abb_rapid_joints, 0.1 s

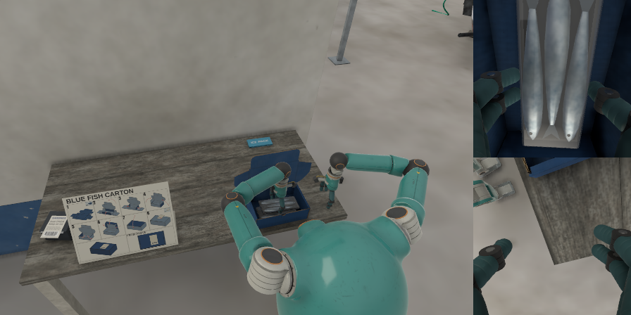R joints 69 72 -56 123 86 -90 86, 385 -237 139, 0 0 -100, 94 -34 0, 86, tips 0 -52 146, 12 51 147, -12 51 147. L joints 85 21 -71 75 75 -86 66, 479 -39 60, 1 -1 -100, -100 9 -1, 69, tips 0 46 145, 12 -41 146, -12 -40 146. Torso joints 471. Base. Camera -314 473 1236, 68 -25 -69, -34 -94 2
T_ROB_R: MoveAbsJ [69.2,72.2,-56.0,123.1,85.8,-90.2,85.7], vmax, fine, tool0;
T_ROB_R: g_MoveTo 86.3;
T_ROB_R: Set_thumb [0.0,-52.2,145.6];
T_ROB_R: Set_index [11.5,51.3,146.7];
T_ROB_R: Set_middle [-11.5,51.3,147.0];
T_ROB_L: MoveAbsJ [85.5,20.7,-71.4,75.5,75.4,-85.9,65.9], vmax, fine, tool0;
T_ROB_L: g_MoveTo 69.1;
T_ROB_L: Set_thumb [0.0,45.7,145.2];
T_ROB_L: Set_index [11.5,-40.6,146.4];
T_ROB_L: Set_middle [-11.5,-40.4,146.3];
Set_torso [470.9];
Set_base [0.0,0.0,0.0];

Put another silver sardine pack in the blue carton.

T_ROB_R: g_MoveTo 86.4;
T_ROB_R: Set_thumb [0.0,-51.9,145.6];
T_ROB_R: Set_index [11.5,51.7,146.6];
T_ROB_R: Set_middle [-11.5,50.8,146.9];
T_ROB_L: MoveAbsJ [84.2,20.1,-72.0,74.4,74.2,-84.6,65.4], vmax, fine, tool0;
T_ROB_L: g_MoveTo 54.2;
T_ROB_L: Set_thumb [0.0,33.2,144.4];
T_ROB_L: Set_index [11.5,-30.8,145.3];
T_ROB_L: Set_middle [-11.5,-30.5,145.3];
Set_base [0.1,0.1,0.0];
